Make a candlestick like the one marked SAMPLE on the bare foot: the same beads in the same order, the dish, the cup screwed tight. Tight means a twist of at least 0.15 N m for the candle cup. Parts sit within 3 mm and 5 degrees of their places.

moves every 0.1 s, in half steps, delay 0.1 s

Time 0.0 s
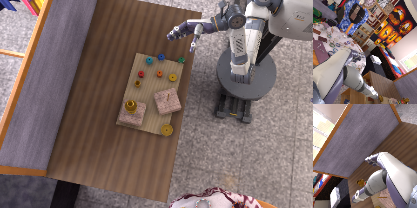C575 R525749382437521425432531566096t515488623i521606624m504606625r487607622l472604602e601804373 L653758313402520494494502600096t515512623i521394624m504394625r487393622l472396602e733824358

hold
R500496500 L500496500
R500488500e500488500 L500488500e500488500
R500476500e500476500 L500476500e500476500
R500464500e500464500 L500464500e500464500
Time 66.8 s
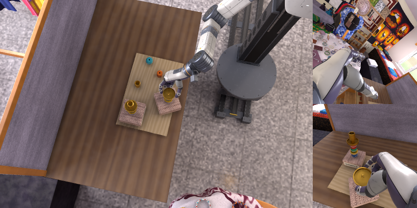C575 R517810351485583446404500526039t516509624i515583625m506544564r490541556l478541551e574803444 L653714313402520494494502600096t515512623i521394624m504394625r487393622l472396602e733779359

R498494559500508500500m500499507r500500505e501504545
R485506578500510500500m500500506r500500503l501498505e504504561
R461524580500512500500t500501500m500500504r500500502e505502559
R442538567500514500500t500501500m500500503r500500502l500500503e503500546
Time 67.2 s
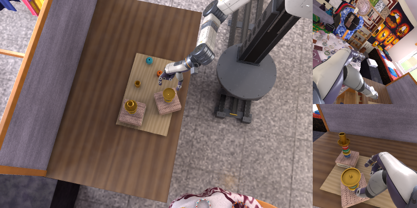C575 R516810362483583447405500531045t515505624i515588625m506543571r490541561l478540555e575803452 L653714313402520494494502600096t515512623i521394624m504394625r487393622l472396602e733779359

R428548553503514499500r500500502l500500502
R421550542503514499500m500500501r500500502
R417550536502514501500r500500502
R417550530500514500500r500500502e485490495
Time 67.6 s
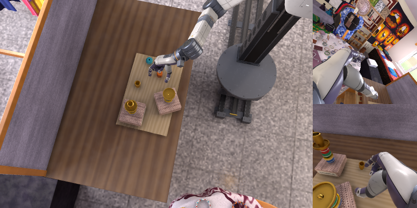C575 R501820375478584450409500541045t515506624i515588625m506543574r490540564l478539559e574803458 L653714313402520494494502600096t515512623i521394624m504394625r487393622l472396602e733779358

R419550520500514500500e480488484
R424552511500514500500
R445546500502510501500
R467536492502506501500l500500501
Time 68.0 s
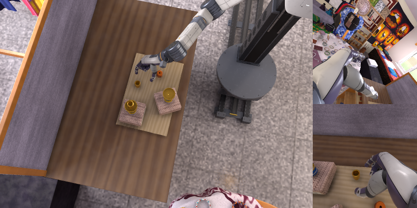C575 R485830379474584452413501549045t515506624i515588625m506543574r490540566l478539559e570801454 L653713313402520494494502600096t515512623i521394624m504394625r487393622l472396602e733779359

R486520491499504502500
hold
hold
hold
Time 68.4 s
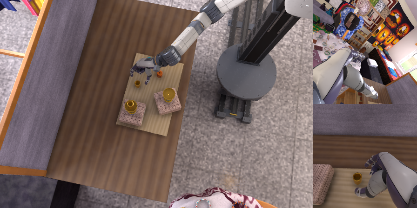C575 R482834377472584453414500551045t515506624i515588625m506543574r490540566l478539560e570801451 L653714313402520494494502600096t515512623i521394624m504394625r487393622l472396602e733779358

hold
R496514492t500509500i500490500
R492524487t500512500i500487500
R491530482t500511500
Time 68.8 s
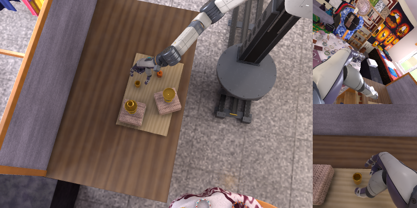C575 R481836377472584453414500551038t515510624i515582625m506543574r490540566l478539560e570801450 L653713313402520494494502600096t515512623i521394624m504394625r487393622l472396602e733779359

R491528482t500502500i500498500
R495526485t501508499i501491499m500500498r500500498l501500498
R495520490t500502500i500499500m500501500r500499500l501500500
Rt500502500i500497500m500500501r500500501
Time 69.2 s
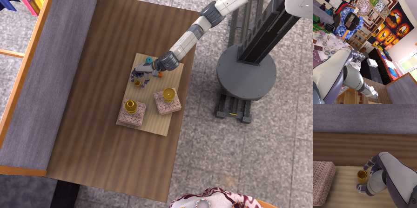C575 R480840374472584453414500551026t515517624i516575625m506543574r490540566l478539560e570800446 L653714313402520494494502600096t515512623i521394624m504394625r487393622l472396602e733779358

R499504497i499503500m500500501r500500501
hold
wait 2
Rt500505500i500496500
hold
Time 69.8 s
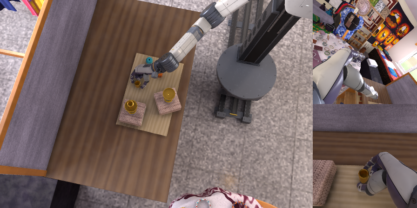C575 R479842373472584453414500551024t515519624i515574625m506543574r490540566l479539560e570800445 L653714313402520494494502600096t515512623i521394624m504394625r487393622l472396602e733779359

Rt500505500
Rt500504500i500496500
Rt500504500
Rt500504500i500496500
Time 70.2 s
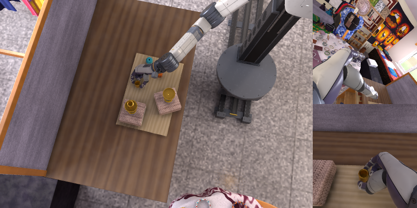C575 R479842373472584453414500551016t515526624i515570625m506543574r490540566l479539560e570800445 L653714313402520494494502600096t515512623i521394624m504394625r487393622l472396602e733779359

Rt500504500i500496500
Rt500499500
Rt500504499i500496499
Rt501513497i502489497m500500497r500500497l500500498
Rt502521493i503482494l500500497
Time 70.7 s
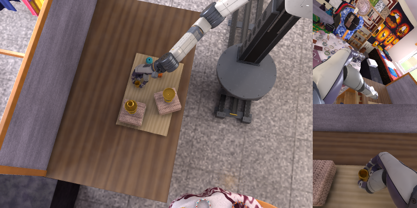C575 R479842373472584453414500551012t515528624i516567625m506543573r490540565l479539559e570800445 L653714313402520494494502600096t515512623i521394624m504394625r487393622l472396602e733779359

Rt502521493i503481494m500500497r500500497l501500497
Rt502521493i502480493m500500497r500500497l501501497
Rm500500497r500500497
Rm500500497r500500497l500500498
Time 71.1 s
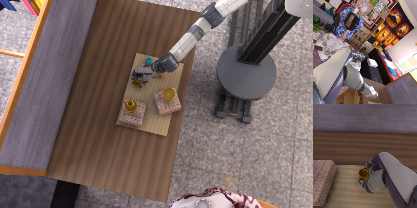C575 R479842373472584453414500551010t515530624i516566625m506544570r490540562l479540556e570800445 L653714313402520494494502600096t515512623i521394624m504394625r487393622l472396602e733779359

Rm500500497r500500497l500500498
hold
R502496501m500500497r500501497l500501498
R511480504500498500500
R525460507500494500500
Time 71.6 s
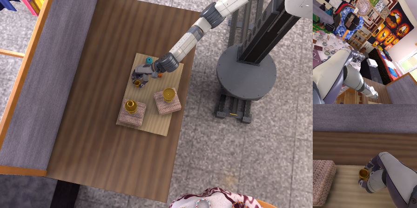C575 R479842373472584453414500551010t515529624i515566625m506544566r490540558l479540553e570800445 L653714313402520494494502600096t515512623i521394624m504394625r487393622l472396602e733779359

R543438509500490500500m500501498r500501499l500501499e503504546
R560424511500488500500e505502551
R570416506500486500500e507502547
R574416501500486500500r499501499e508504537
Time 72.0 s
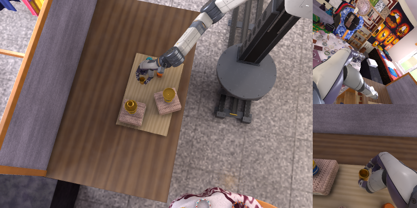C575 R489829375475584451411500545011t515529624i515566625m506544563r490542557l478541552e572801456 L653713313402520494494502600096t515512623i521394624m504394625r487393622l472396602e733779359

R576416495500486500500e504502525
R575420491500486500500e502500513
R577422481501486498500e497498501
R576426472501486498500e493496485
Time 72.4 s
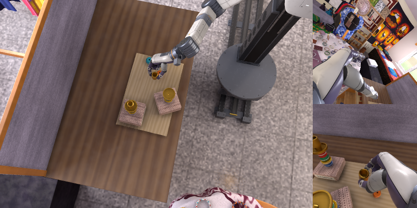C575 R505812374480584449407499536011t515529624i515566625m506545563r490542556l478542551e573802459 L653714313402520494494502600096t515512623i521394624m504394625r487393622l472396602e733779359

R570430457498488499500e490494469
R561444447498488499500
R540466446500490500500
R520486456500492500500
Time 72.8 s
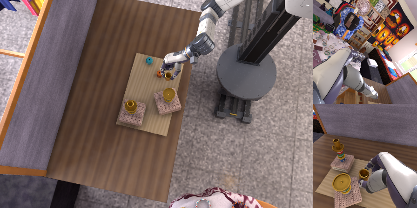C575 R517801366484583447404500529011t515529624i515566625m506545563r490542556l478542551e571801454 L653713313402520494494502600096t515512623i521394624m504394625r487393622l472396602e733779359

R505498474
hold
hold
hold
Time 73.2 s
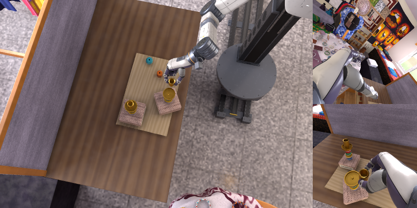C575 R520799360486583447403500526011t515529624i515566625m506545563r490542556l478542551e571801449 L652714313402520494494502600096t515512623i521394624m504394625r487393622l472396602e733779359

R502500501
hold
hold
R500500500
hold
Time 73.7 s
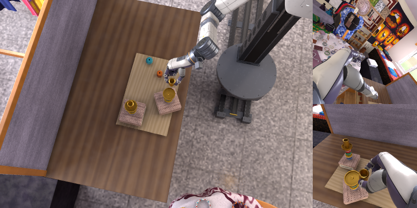C575 R520799360486583447403500526011t515529624i515566625m506545563r490542556l478542551e571801449 L653714313402520494494502600096t515512623i521394624m504394625r487393622l472396602e733779359

hold
R496500486
R494500470
R491500459
R491502459
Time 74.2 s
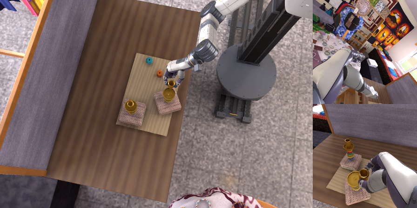C575 R519799356486583447403500526011t515529624i515566625m506545563r490542556l478542551e570800447 L653713313402520494494502600096t515512623i521394624m504394625r487393622l472396602e733779359

R492504468
R493504476
R498502489
hold
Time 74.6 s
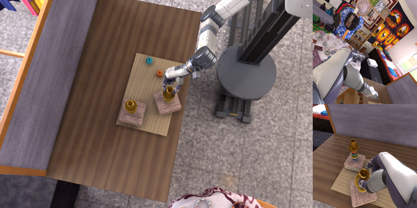C575 R517800350486583447403500526011t515529624i515566625m506545563r490542556l478542551e570799441 L653714313402520494494502600096t515512623i521394624m504394625r487393622l472396602e733779359

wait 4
R497498501
hold
hold
hold
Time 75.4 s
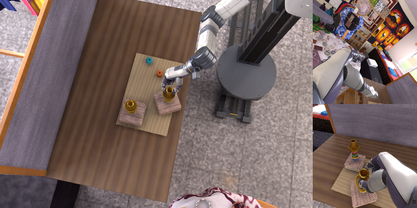C575 R517800350486583447403500526011t515529624i515566625m506545563r490542556l478542551e570799440 L653714313402520494494502600096t515512623i521394624m504394625r487393622l472396602e733779359

R502502501e495498502
R503506499
R503508499
R500510500
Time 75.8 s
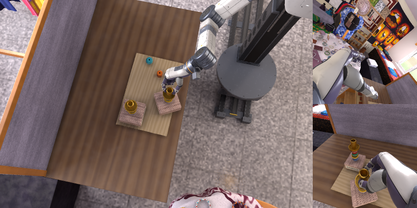C575 R517801350486583447403500526011t515529624i515566625m506545563r490542556l478542551e570799441 L653714313402520494494502600096t515512623i521394624m504394625r487393622l472396602e733779359

R500510500
R500512500t501520494r500501500l500500499
R500510500
R500510500
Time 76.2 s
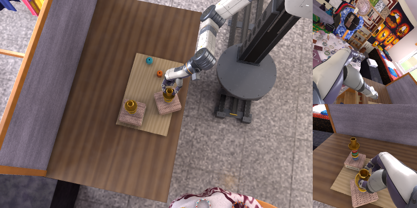C575 R517803350486583447403500526011t515529624i515566625m506545563r490543556l478542551e570800441 L653714313402520494494502600096t515512623i521394624m504394625r487393622l472396602e733779359

R502506501
hold
R500500500
hold
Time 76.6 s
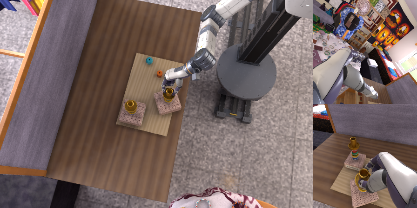C575 R517804350485583446403500526011t515530624i515567625m506545563r490543556l478542551e571800441 L653713313402520494494502600096t515512623i521394624m504394625r487393622l472396602e733779359

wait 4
R502498501t501512497i502487497
R502496501503500499500t500502500i500498500
R500494500507498498500t500498500i500502500
R498490499514494496500t500496500i500503500
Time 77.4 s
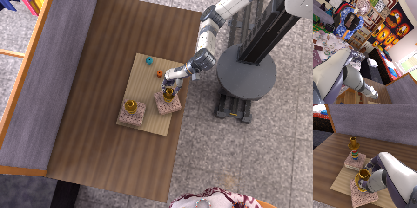C575 R517803350486584447403500526012t515529624i515567625m506545563r490543556l478542551e570800441 L653714313402520494494502600096t515512623i521394624m504394625r487393622l472396602e733779359

R499484497521490495500t500490500i500507500m500500502r500499501l500499501
R499480496528486493500t500490500i500508500m500499506r500500503
R498480495532484494500t500493500i500504500m500498507r500499504l500499504
R498482495534484495500m500499507r500497505l501499503
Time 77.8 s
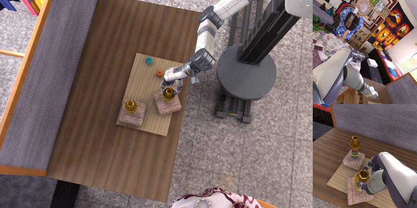C575 R517801350492590458402500520024t514520624i515574625m506544565r490542557l478541551e566796437 L653713313402520494494502600096t515512623i521394624m504394625r487393622l472396602e733779359

R498482495534486495500m500500505r500498506l501499506
R498480495533486497500m500501504
R499480496533486497500r500501503l501500504
R499482496532486499500r500500502
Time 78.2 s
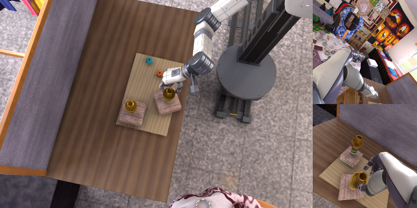C575 R517797350498598480400500510026t514518624i515575625m506543573r490540564l478539557e560788429 L653714313402520494494502600096t515512623i521394624m504394625r487393622l472396602e733779359

R499484496526488499500
R499490496520490498500
R499494497
hold
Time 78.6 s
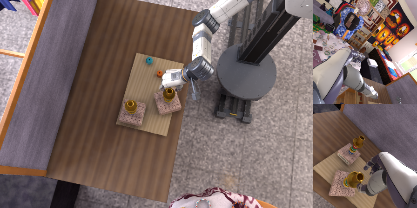C575 R517794349500600500400500500027t514518624i515575625m506544574r490540566l479540559e557782423 L653714313402520494494502600096t515512623i521394624m504394625r487393622l472396602e733779359

hold
hold
Ri500502500m500500501
Rt500494501i501509501m499501509
Rt500483501i503519501m498514535
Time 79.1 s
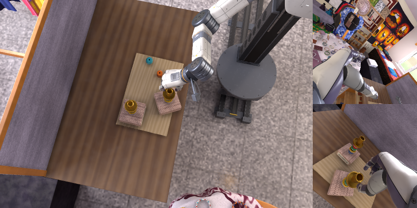C575 R517794349501600500400501500027t514518624i515576625m506544574r490540566l479540559e557782423 L653714313402520494494502600096t515512623i521394624m504394625r487393622l472396602e733779359

Rt501475499i507524500m499536547
Rt501477497i504519498m499557538
Ri506511498m502544517
Rt500493499m502526502
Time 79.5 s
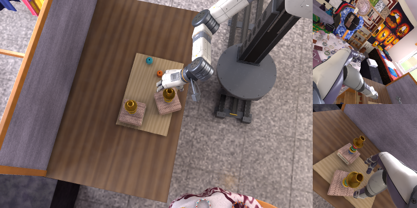C575 R517794349501600500400501500088t515492624i520602625m505588625r490540566l479540559e557782423 L653714313402520494494502600096t515512623i521394624m504394625r487393622l472396602e733779359

Rm501512499
hold
R500500500502498501500t500511502i500494501m500493500
R502500501502484501500t500517502i500488501m500488500
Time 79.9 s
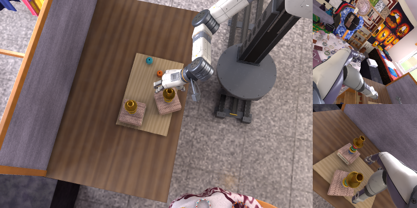C575 R517794349501600500400501500096t515487623i524605625m506605625r490540566l479540559e557782423 L653714313402520494494502600096t515512623i521394624m504394625r487393622l472396602e733779359

R500500500500466500500t500515501i500487500m500488500e484498534
R499500502500442500500t500510500i500490500m500488500
R499500502500420500500t500510500i500489500m500488500
R499500502498408499500t500512500i500488500m500488500
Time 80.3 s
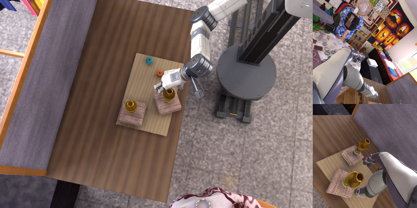C575 R517794349500600501402500478071t515505625i524591625m506591625r490540566l479540559e554782429 L653714313402520494494502600096t515512623i521394624m504394625r487393622l472396602e733779359

R500500500498404499500t500511500i500489500m500488500
R500500500498406499500t500509500i500488500m500488500
R500500500500404500500t500507500i500495500m500495500
R500500500498404499500t500502500i500495500m500496500
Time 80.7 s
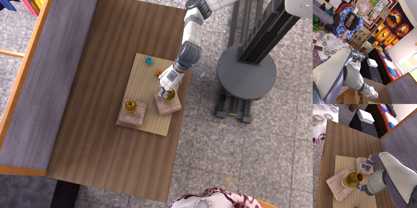C575 R517794350499600501442500419040t515519625i524574626m506574625r490540566l479540559e548777444 L653713313402520494494502600096t515512623i521394624m504394625r487393622l472396602e733779359

R498500499499404497500m500499500
R498500499499406497500t500505499i500495499m500496499r500500499
R498498499498410499500t500501500i500499500m500499500r500500501
R501504498498430499500t500501500r500500501
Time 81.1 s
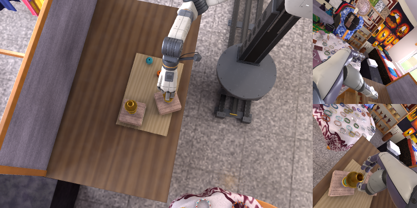C575 R517794350499600501497501400035t515521625i524571625m506571625r490540566l479540559e545773444 L653713313402520494494502600096t515512623i521394624m504394625r487393622l472396602e733779359

R500508500500452500500
R500510500500464500500
R500510500500466500500r500500499
R502512501501468498500
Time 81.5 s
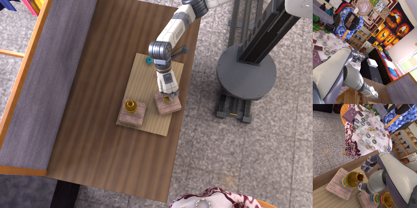C575 R517795349499600500539500408034t515522625i524571626m506571625r490540567l479540559e544769437 L653714313402520494494502600096t515512623i521394624m504394625r487393622l472396602e733779359

R500512500500468500500
R500510500500468500500
R498510499500468500500
R500510500500468500500
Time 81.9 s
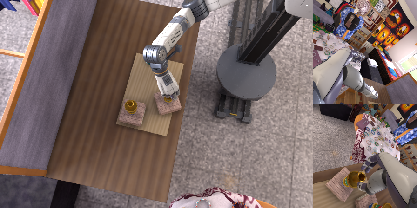C575 R517798350499600499557500418034t515522625i524571626m506571625r490540566l479540559e545768433 L653714313402520494494502600096t515512623i521394624m504394625r487393622l472396602e733779359

R500510500500466500500
R500510500502466501500
R500510500502468501500
R500512500500468500500
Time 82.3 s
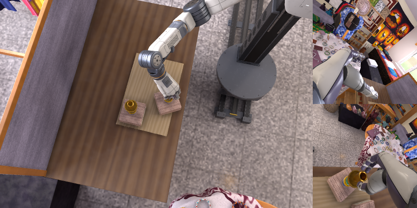C575 R517800350500600499574500433034t515522625i524571626m506571625r490540566l479540559e545765425 L653713313402520494494502600096t515512623i521394624m504394625r487393622l472396602e733779359

R500512500500468500500
R500508500500474500500
R500506500502482501500
R500504500500490500500
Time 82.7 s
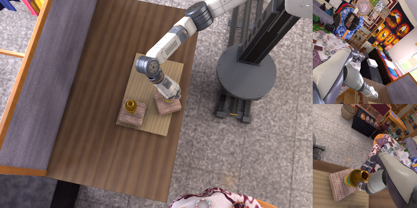C575 R517802349500600499587500451034t515522625i524571626m506571625r490540566l479540559e546761418 L653714313402520494494502600096t515512623i521394624m504394625r487393622l472396602e733779359

R500500500500496500500
hold
hold
hold
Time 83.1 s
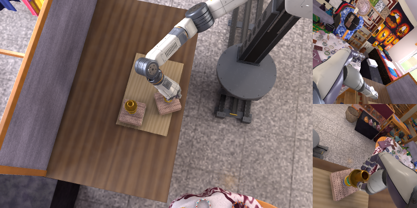C575 R517802349500600499589500455034t515522625i524571626m506571625r490540566l479540559e547760417 L653714313402520494494502600096t515512623i521394624m504394625r487393622l472396602e733779359

R499502502500504500500t500506500i500494500m500495500
R497502501500508500500
R497502501500516500500t500506500i500494500m500495500
R498500499500524500500i500494500m500495500
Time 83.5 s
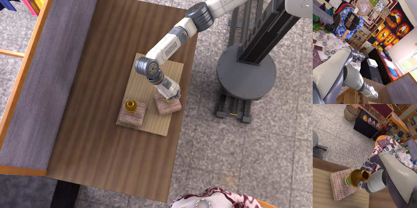C575 R517802350500600500586500450024t515526625i524566626m506566625r490540566l479540559e546761418 L653714313402520494494502600096t515512623i521394624m504394625r487393622l472396602e733779359

R500502500500538500500t500500499i500499500m500495500
R500502500500554500500t501505499i499496499m500499499
R497502501500580500500t502514497i499494498m500497498r500500498l500500499
R497500501500600500500t503521494i498490497m500494497r500500497l500500497
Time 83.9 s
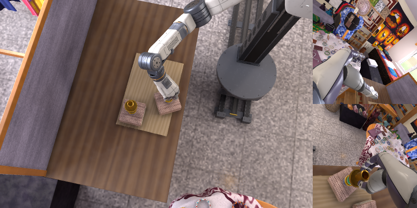C575 R517803349499600500568501427023t514526625i524565626m506564625r490540566l479540559e546766426 L653714313402520494494502600096t515512623i521394624m504394625r487393622l472396602e733779358

R499500502499612502500t503522493i498489496m500492497r500500497
R502500501497614501500i498487496m500491497r500500497l501500498
R503500499498612499500r500500497l501501498e513530553
R501500498498610499500l501501498
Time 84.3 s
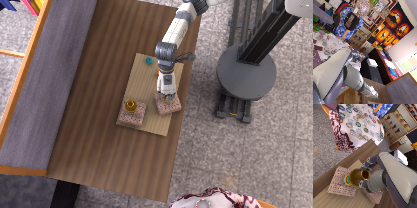C575 R516803350499600501489501401020t514529624i524565626m507564625r490540562l479540556e546775447 L653713313402520494494502600096t515512623i521394624m504394625r487393622l472396602e733779359

R501500498498612499500r500500497l500500498
R501498498500614500500l500500498
R501498498500614500500r500501497l500500498
R499498497500614500500
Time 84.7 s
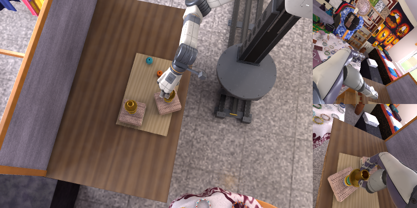C575 R517803350500600500422500438020t514529624i525564626m507564625r490540559l479540553e551781443 L653713313402520494494502600096t515512623i521394624m504394625r487393622l472396602e733779359

R499498497502614501500l500501498
R499498497502612501500
R499498496502582501500t504521494r500501499
R499498497502544501500
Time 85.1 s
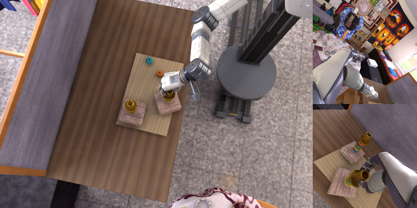C575 R517803350500600500400500504020t513528624i524564626m507563625r490541557l478541551e558785425 L653714313402520494494502600096t515512623i521394624m504394625r487393622l472396602e733779359

R499498497503520499500
R497500501500492500500t506522494i498490497r499501499
hold
hold
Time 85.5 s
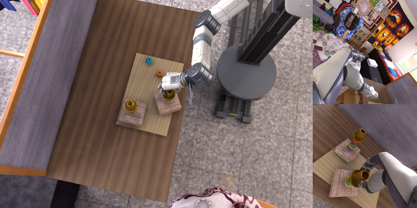C575 R517803350500600499400500507020t515527625i524564626m507562625r490542556l478541551e559785424 L653713313402520494494502600096t515512623i521394624m504394625r487393622l472396602e733779359

hold
hold
R499500497503514499500t504526491i498487496m499492497r500501500
R499500497503528497500t505534486i497483494m499488494
R499500497503536499500t505535485i497482493
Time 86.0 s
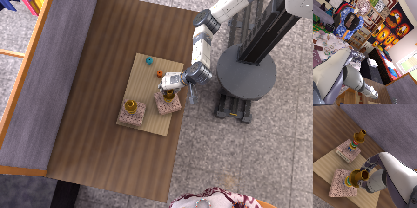C575 R517803350500600499400500509020t515528625i524564626m506562625r490542556l478541551e559785424 L653713313402520494494502600096t515512623i521394624m504394625r487393622l472396602e733779359

R499500497503536499500t506536485i497481493m499486494
R498500499503524499500
hold
hold
